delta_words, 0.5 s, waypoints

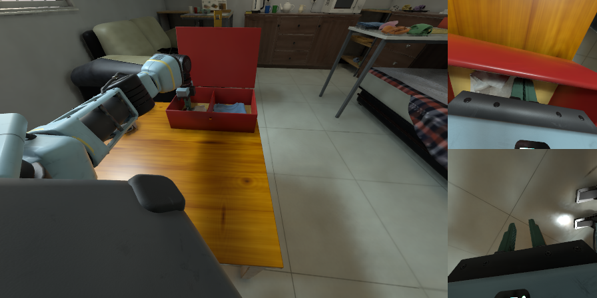R 311 530 -85, -1 100 1, -77 0 -64, 27. L -180 396 695, 0 100 4, 10 -4 99, 2. Base. Head 50 45. Camera 957, 0 71 71, 100 0 0

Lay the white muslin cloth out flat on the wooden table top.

R down 1 tipaway 0 L right 2 up 10 near 2 tipaway 0 open 1 B500500500
